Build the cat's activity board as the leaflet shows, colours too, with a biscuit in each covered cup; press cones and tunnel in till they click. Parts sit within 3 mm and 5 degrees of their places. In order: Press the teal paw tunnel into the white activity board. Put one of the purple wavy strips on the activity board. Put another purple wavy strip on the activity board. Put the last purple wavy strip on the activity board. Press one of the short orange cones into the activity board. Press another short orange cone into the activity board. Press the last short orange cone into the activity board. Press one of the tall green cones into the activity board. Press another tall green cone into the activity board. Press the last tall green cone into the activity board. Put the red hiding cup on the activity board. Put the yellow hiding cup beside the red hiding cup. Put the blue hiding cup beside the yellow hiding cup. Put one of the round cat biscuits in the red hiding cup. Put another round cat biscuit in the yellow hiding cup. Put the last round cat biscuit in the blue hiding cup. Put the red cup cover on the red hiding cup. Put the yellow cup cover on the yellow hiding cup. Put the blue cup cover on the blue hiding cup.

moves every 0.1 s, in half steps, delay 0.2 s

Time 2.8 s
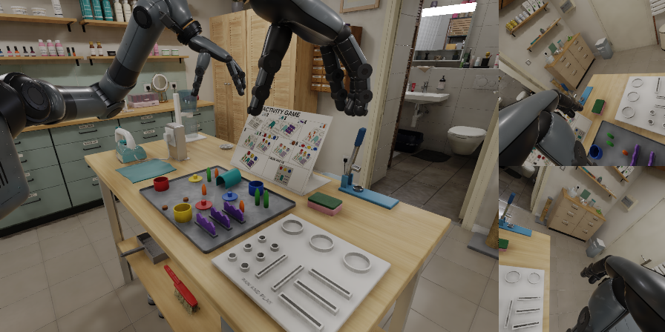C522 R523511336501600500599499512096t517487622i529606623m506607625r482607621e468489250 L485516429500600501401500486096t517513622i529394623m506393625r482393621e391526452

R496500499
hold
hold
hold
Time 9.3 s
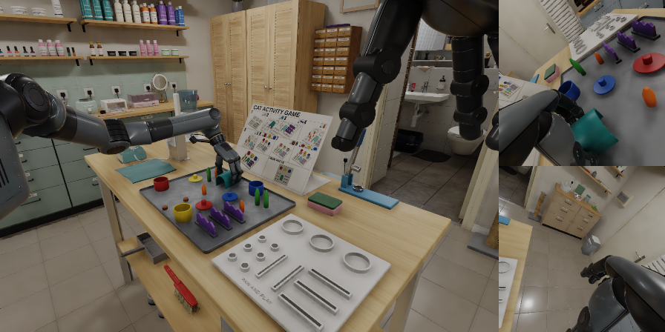C522 R539511301501600500599499512096t517487622i529606623m506607625r482607621e459493230 L484605485500600500421500561048t517485623i527420625m506420625r487460566e396552443

L496488494t504457485i498523495m500523493r500500497
L496472492r500500497
L499456485t505459485r500500497
L504448470500502500500t505462488i498520496m500521494r500500497
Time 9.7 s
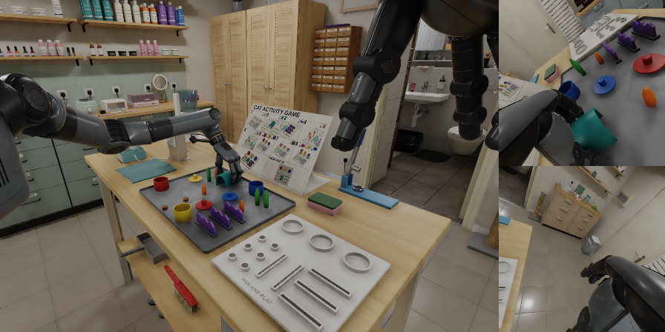C522 R539511301501600500599499512096t517487622i529606623m506607625r482607621e459493230 L484603485500600500421500561045t516483623i526421624m506421624r487460562e396551443

L514450441t505465490i499519497m500520495
L523460415500504500500t505468491i499517497m500519495r500499498
R497502497 L527470401t505470493i499516498m500517496r500499498
L528478400498504499500t504473493i499514498m500515496e524510491
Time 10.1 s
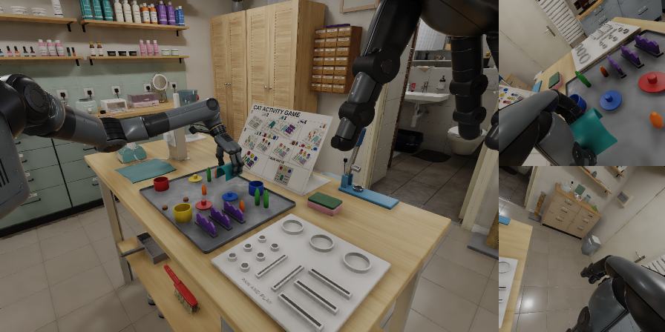C522 R539511301501600500599499512096t517487622i529606623m506607625r482607621e459493230 L487592476500600500422500562045t516483623i526421625m506421624r487460559e391552444

L528484400498504499500t503474494r500499499e530508491
L528488400498504499500t502475494i499513498m500514497
L528490400498504499500t502473494i499514498r500499499
L528490400499504497500t503470493i499515498m500516496
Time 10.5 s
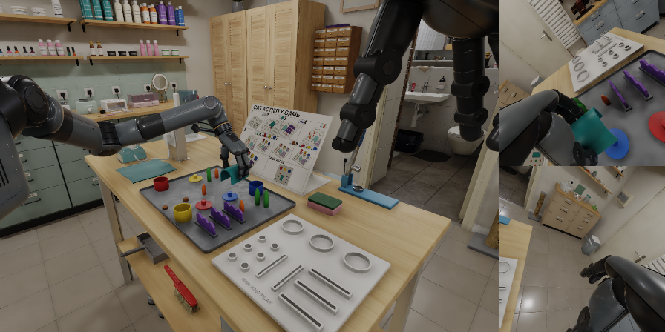C522 R539511301501600500599499512096t517487622i529606623m506607625r482607621e459493230 L494587454500600501424499565046t517484623i526421625m506421624r487458557e391555442

L528492398499504497500t503469491i499516497m500517495
L528494400498504499500t503468491
L528498400498504499500
L528498400498504499500t503466490i499517497m500518495
